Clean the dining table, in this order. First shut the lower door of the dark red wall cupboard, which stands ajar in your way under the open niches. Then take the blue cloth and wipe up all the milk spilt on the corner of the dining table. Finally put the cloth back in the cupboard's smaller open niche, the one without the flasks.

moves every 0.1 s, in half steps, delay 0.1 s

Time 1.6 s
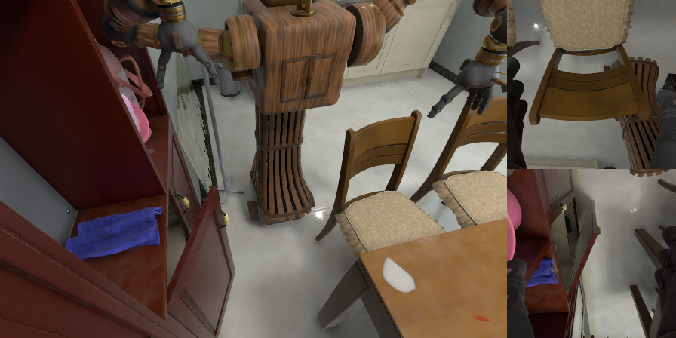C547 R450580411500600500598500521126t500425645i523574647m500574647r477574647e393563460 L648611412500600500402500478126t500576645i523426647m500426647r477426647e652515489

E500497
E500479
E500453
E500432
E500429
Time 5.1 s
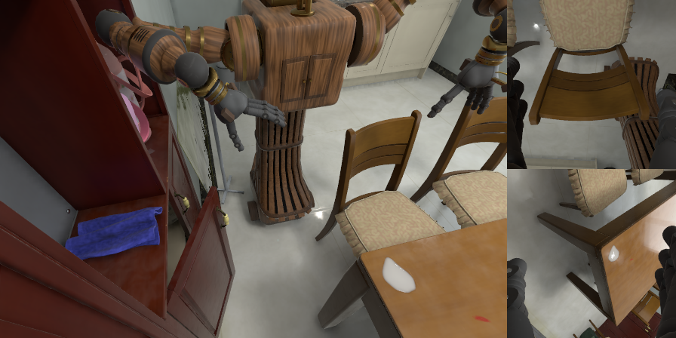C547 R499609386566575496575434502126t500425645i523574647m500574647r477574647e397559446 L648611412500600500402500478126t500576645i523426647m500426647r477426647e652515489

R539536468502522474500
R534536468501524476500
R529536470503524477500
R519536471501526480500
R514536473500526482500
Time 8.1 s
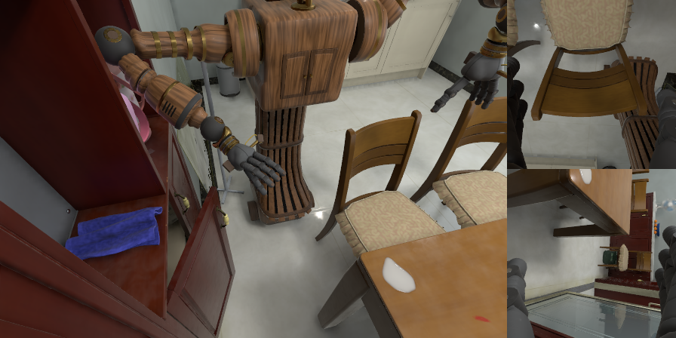C547 R504636364569541440521410462126t500425645i523574647m500574647r477574647e400564429 L647605412500600500402500478126t500576645i523426647m500426647r477426647e651511489

R499454502e490478515 L500454500e499458502
R498456499e496468507 L500458500e500460500
R500460500e498464504 L502460501e500460500
R500460500e500462500 L502460501e500460500
R500460500e502456496 L500460500e501460498
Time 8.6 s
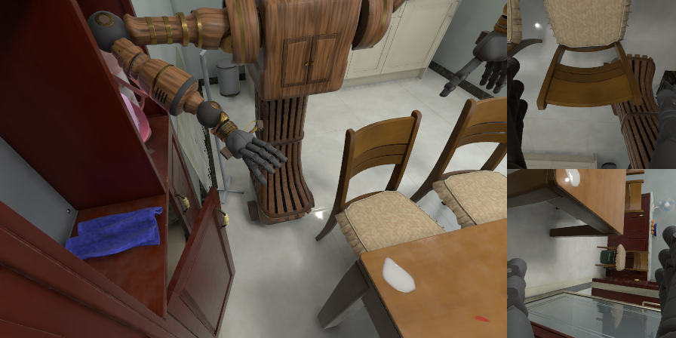C547 R504624364569541440521410462126t500425645i523574647m500574647r477574647e398557433 L648592412500600500402500478126t500576645i523426647m500426647r477426647e651499490

R499462502e502456496 L500462500e501460498
R499462502e501458498 L500462500e501460498
R500458500e499460502 L500460500e500460500
R500458500e499462502 L499458502e499460502
R500462500e503456495 L499460502e500460500
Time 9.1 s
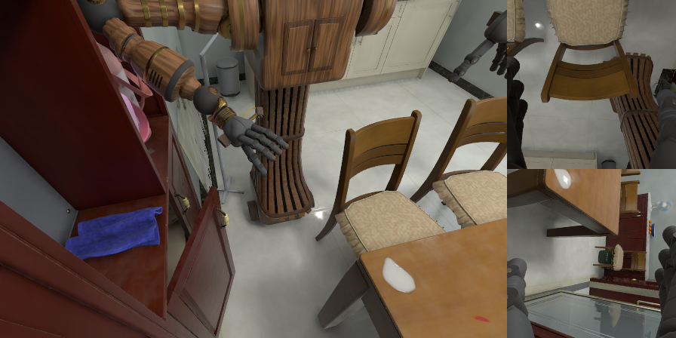C547 R504612364569541440521410462126t500425645i523574647m500574647r477574647e398545432 L648581412500600500402500478126t500576645i523426647m500426647r477426647e651488490

R499470502e513440479 L499470502e504464496
R500484500e516448477 L500484500e506476496
Re508478488
hold
hold
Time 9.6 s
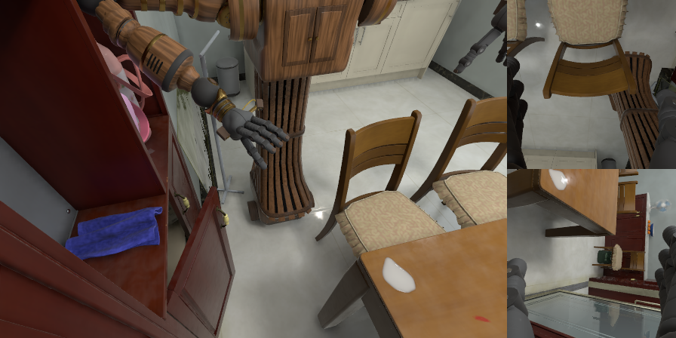C547 R504608364569541440521410461126t500425645i523574647m500574647r477574647e401533429 L648576412500600500402500478126t500576645i523426647m500426647r477426647e652480489

hold
L499498502
R500496500
R498492495500502500500
R496482485499506497500
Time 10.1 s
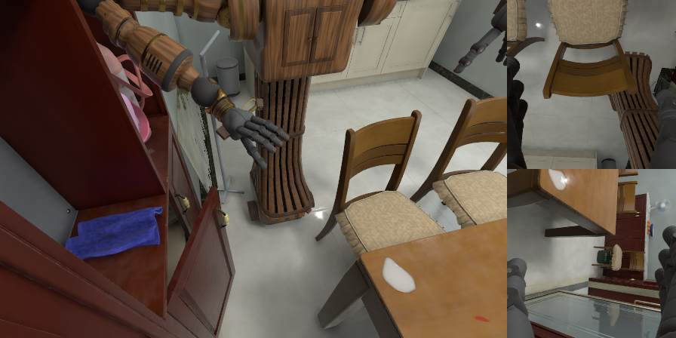C547 R504607364569541440521410462126t500425645i523574647m500574647r477574647e400534429 L648576412500600500402500478126t500576645i523426647m500426647r477426647e651480489

R494472477496512494500
R489460465495516493500
R485448459494520490500
R480436452495524488500
R474428449493526487500
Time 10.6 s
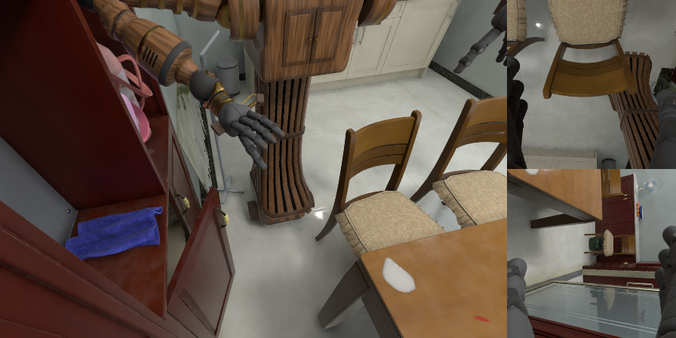C547 R500595354561534428507408463126t500425645i523574647m500574647r477574647e400531431 L648576412500600500402500478126t500576645i523426647m500426647r477426647e651481489

R501500503500500500500
hold
hold
R501496503
hold
